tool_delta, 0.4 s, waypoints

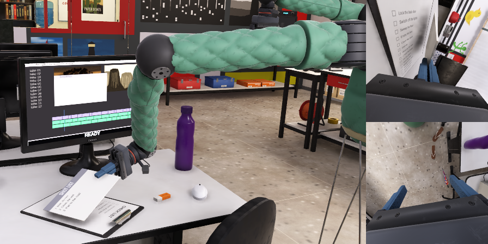R 352 131 1893, 0 100 0, -89 0 -46, 110. L -248 550 1345, -65 31 -69, -14 -94 -30, 2. Camera 1377, 1 25 97, 100 -5 0

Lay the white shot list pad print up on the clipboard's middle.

R500500500500500500500 L500494502500500500498
